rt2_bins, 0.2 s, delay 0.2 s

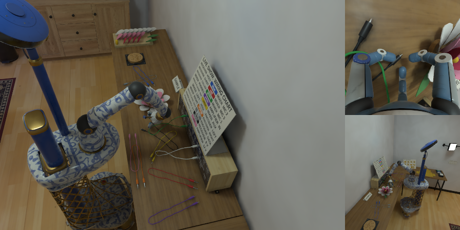R 497 82 28, -11 56 -82, 77 57 28, 31, tips 0 -24 132, 20 12 132, -20 12 132. Base. Camera -65 -997 1430, 38 56 -74, 86 -52 5

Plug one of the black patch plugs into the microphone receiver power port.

0 129 120 126 128 128 128 215 128 129 129 131 129 130 125 129 130 128 128 128
